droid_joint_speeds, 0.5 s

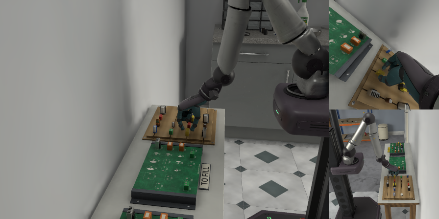R joints -1 38 -8 133 -14 -30 11, 453 -11 31, 3 0 -100, 100 1 3, 10, tips 15 29 125, 15 65 126, 6 43 74, -10 40 66, -22 39 60. Torso joints 642. Base. Camera 347 1111 586, 15 -91 -39, -99 -17 -1

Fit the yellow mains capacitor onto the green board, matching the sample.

[0.00, 0.03, 0.00, -0.01, 0.01, -0.02, 0.00, 1.00, 0.002, 0.009, -0.003, 0.002, -0.010, -0.003, 0.000, 0.000, 0.000, 0.000, 0.000, 0.000, 0.000, 0.000, 0.000, 0.000, 0.000, 0.000, 0.000]
